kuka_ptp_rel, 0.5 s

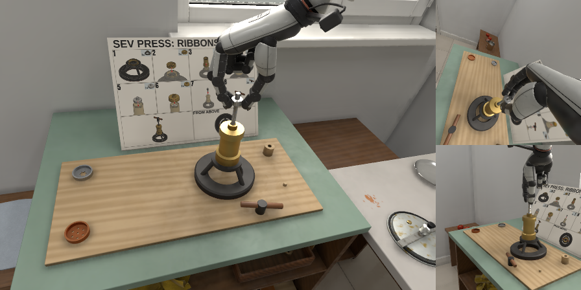R joints 21 44 60 15 80 -105, 763 -133 249, -2 1 -100, 66 75 0, 17, tips 21 45 176, 33 83 177, 9 83 177, -14 57 87, -30 57 78. Torso joints 531. Camera 343 163 559, 64 -40 -65, -46 -88 10

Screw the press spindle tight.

PTP_REL {A1 -3.98, A2 -12.03, A3 19.10, A4 -0.36, A5 -32.14, A6 45.07}
GRIP(1.0)
SET_thumb({thumb_x 0.3, thumb_y 5.8, thumb_z -1.9})
SET_index({index_x 0.3, index_y -1.7, index_z -1.1})
SET_middle({middle_x 0.5, middle_y -3.1, middle_z -1.5})
SET_ring({ring_x -0.7, ring_y 1.6, ring_z -5.7})
SET_little({little_x -1.1, little_y 1.8, little_z -5.1})
